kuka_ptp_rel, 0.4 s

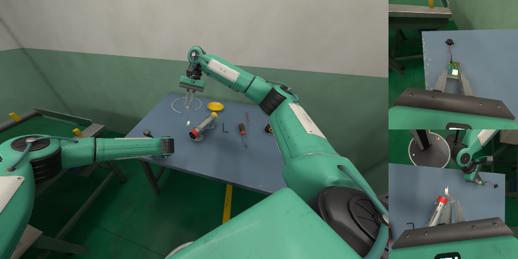R joints 88 41 -71 76 -71 105 69, 650 -243 250, -22 34 -91, 48 85 20, 9. L joints 87 2 -116 85 -139 88 123, 678 -11 17, 71 35 -61, 45 -90 0, 29. Torso joints 579. Camera 133 -37 578, 68 -31 -66, -42 -91 0

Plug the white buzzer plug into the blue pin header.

R: PTP_REL {A1 2.99, A2 -8.28, A3 -4.45, A4 -14.07, A5 3.00, A6 2.70, A7 12.54}
R: GRIP(6.3)
L: PTP_REL {A1 0.34, A2 -0.17, A3 -0.34, A4 0.06, A5 0.38, A6 -0.12, A7 0.25}
L: GRIP(21.6)
